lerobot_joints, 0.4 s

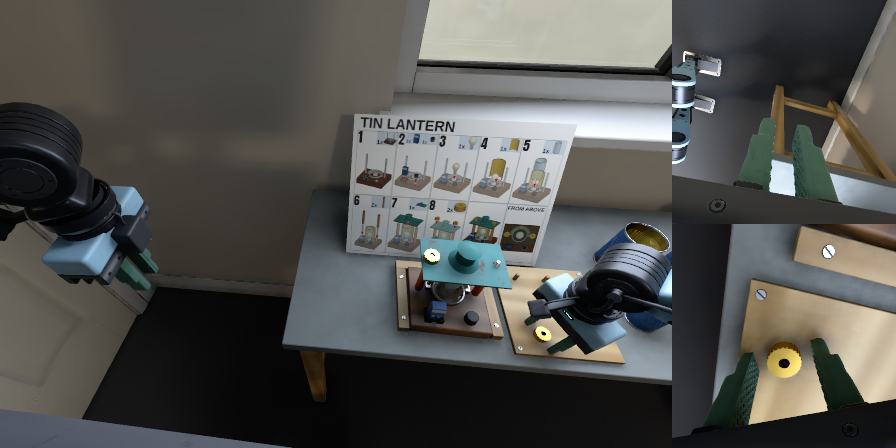R joints 100 64 -99 107 -107 67 -71, 446 -352 22, 1 0 -100, 89 46 1, 45. L joints 138 69 -112 130 92 -83 -26, 391 304 206, 0 1 -100, 100 7 0, 17. Torso joints 383. Base. Head 6 50. Camera 200 8 581, 64 7 -77, 11 -99 0
{"right_j1.pos": 99.8, "right_j2.pos": 64.0, "right_j3.pos": -99.0, "right_j4.pos": 106.8, "right_j5.pos": -106.7, "right_j6.pos": 67.5, "right_j7.pos": -70.6, "right_grip.pos": 41, "left_j1.pos": 137.9, "left_j2.pos": 68.6, "left_j3.pos": -111.7, "left_j4.pos": 130.1, "left_j5.pos": 92.5, "left_j6.pos": -82.8, "left_j7.pos": -25.7, "left_grip.pos": 15, "t1.pos": 382.8, "forward.pos": 0.0, "left.pos": 0.0, "turn_left.pos": 0.0, "pan.pos": 6.1, "tilt.pos": 49.9}

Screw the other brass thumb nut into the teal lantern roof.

{"right_j1.pos": 99.8, "right_j2.pos": 64.1, "right_j3.pos": -98.9, "right_j4.pos": 107.0, "right_j5.pos": -106.7, "right_j6.pos": 67.6, "right_j7.pos": -70.5, "right_grip.pos": 16, "left_j1.pos": 137.9, "left_j2.pos": 68.5, "left_j3.pos": -111.7, "left_j4.pos": 130.1, "left_j5.pos": 92.5, "left_j6.pos": -82.8, "left_j7.pos": -25.7, "left_grip.pos": 15, "t1.pos": 382.8, "forward.pos": 0.0, "left.pos": -0.1, "turn_left.pos": 0.0, "pan.pos": 6.1, "tilt.pos": 49.9}
